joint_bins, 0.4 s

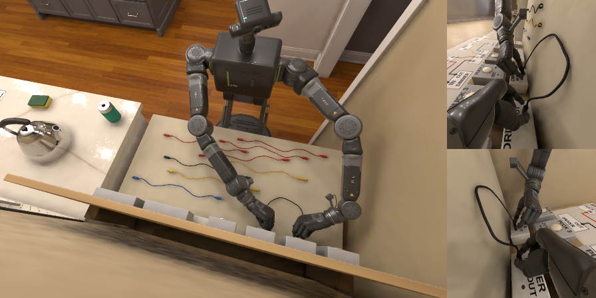R joints 79 -12 -81 36 108 -10 -82, 689 231 45, 70 30 -64, 0 90 43, 0, tips 16 36 124, 16 56 125, 7 43 68, -9 40 61, -21 40 54. L joints 98 46 -124 45 12 55 31, 688 363 48, 71 -19 -68, 1 97 -26, 9, tips 15 -30 124, 15 -64 126, 6 -44 75, -10 -40 66, -21 -39 59. Torso joints 217. Base. Camera 786 109 1013, -39 -13 -91, -23 97 -4

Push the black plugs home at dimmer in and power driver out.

125 119 149 110 134 117 99 0 128 128 128 128 128 128 128 128 125 128 129 126 128 129 125 127 127 128 126 128 129 128 24 128 128 128 128 128 128 128 128 128 128 128 128 128 128 128 128 128 128 128
